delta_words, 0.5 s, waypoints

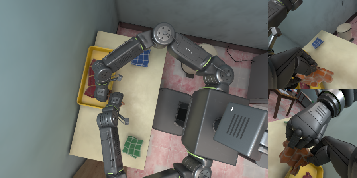R -148 791 22, -1 100 -5, -23 -6 -97, 0, tips 12 28 105, 18 41 105, 4 40 106, -11 39 102, -24 40 92. L -75 790 4, -1 100 -5, -23 -5 -97, 0, tips 10 -34 104, 18 -43 106, 1 -43 106, -11 -39 102, -24 -40 92. Base. Camera 995, 0 100 8, 100 0 0

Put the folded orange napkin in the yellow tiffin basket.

R right 0 tipaway 0 close 1t504532485i497482491m500490494r500501500l500500500 L right 0 open 1t506473486i498517492m502509495r500500500l500500500 B549500500
